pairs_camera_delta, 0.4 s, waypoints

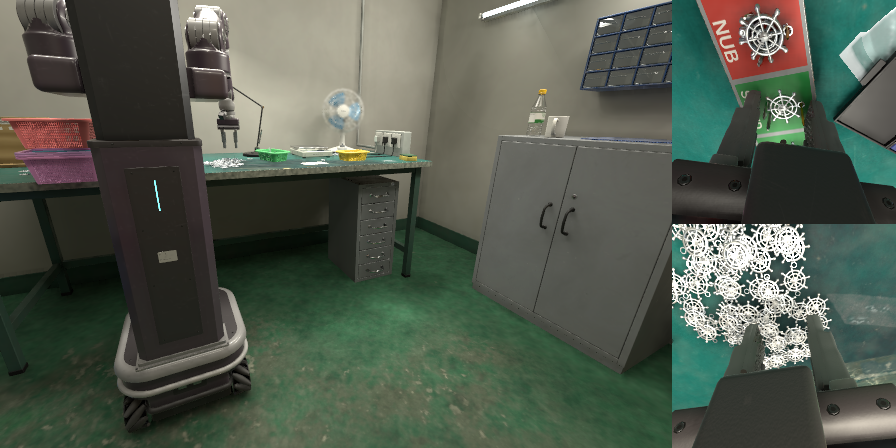R -503 -374 1457, -1 95 31, 97 -6 22, 41. L -815 -291 1380, -1 95 31, -6 -31 95, 42. Base. Camera 963, 2 -95 -32

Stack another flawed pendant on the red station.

R: position x=+0 y=+0 z=+0 rotation rx=+0.1 ry=+0.0 rz=+0.0 | L: position x=+0 y=-25 z=-9 rotation rx=+0.1 ry=+0.0 rz=+0.0 | base forward=+0 left=+0 turn_left=+0.0
